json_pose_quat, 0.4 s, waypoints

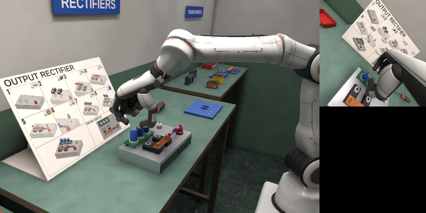R 581 294 105, 0 -12 -99, 99 13 -2, 20, tips 24 37 155, 24 96 157, 9 61 105, -14 57 94, -31 55 84. Base. Camera 155 950 476, 43 -83 -36, -88 -48 6
{"arm": {"position": [0.581, 0.294, 0.105], "rotation": [0.041, 0.657, 0.751, -0.047], "gripper": 0.020, "thumb": [0.024, 0.037, 0.155], "index": [0.024, 0.096, 0.157], "middle": [0.009, 0.061, 0.105], "ring": [-0.014, 0.057, 0.094], "little": [-0.031, 0.055, 0.084]}, "base": [0.000, 0.000, 0.000]}

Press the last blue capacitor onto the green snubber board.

{"arm": {"position": [0.581, 0.296, 0.104], "rotation": [-0.011, 0.658, 0.753, 0.011], "middle": [0.009, 0.062, 0.105], "little": [-0.030, 0.055, 0.084]}}
